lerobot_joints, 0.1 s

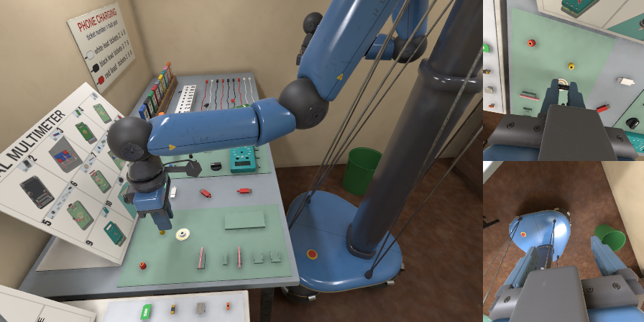R joints 10 -26 131 0 -105 -10, 265 -250 99, 0 -1 -100, 0 -100 1, 94. L joints 40 20 77 0 -96 -12, 448 521 65, 0 1 -100, 46 -89 -1, 19. Torso joints 756. Base. Camera 153 751 509, 30 -70 -65, -93 -36 -4
{"right_j1.pos": 10.1, "right_j2.pos": -26.4, "right_j3.pos": 131.3, "right_j4.pos": -0.3, "right_j5.pos": -104.8, "right_j6.pos": -10.1, "right_grip.pos": 100, "left_j1.pos": 39.6, "left_j2.pos": 19.7, "left_j3.pos": 77.0, "left_j4.pos": -0.3, "left_j5.pos": -96.3, "left_j6.pos": -12.0, "left_grip.pos": 20, "t1.pos": 756.5, "forward.pos": 0.0, "left.pos": 0.0, "turn_left.pos": 0.0}

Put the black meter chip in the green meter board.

{"right_j1.pos": 10.1, "right_j2.pos": -26.5, "right_j3.pos": 131.4, "right_j4.pos": -0.3, "right_j5.pos": -104.8, "right_j6.pos": -10.1, "right_grip.pos": 100, "left_j1.pos": 32.3, "left_j2.pos": 15.3, "left_j3.pos": 83.3, "left_j4.pos": 0.0, "left_j5.pos": -98.8, "left_j6.pos": -2.3, "left_grip.pos": 17, "t1.pos": 756.5, "forward.pos": 0.0, "left.pos": -0.1, "turn_left.pos": 0.0}
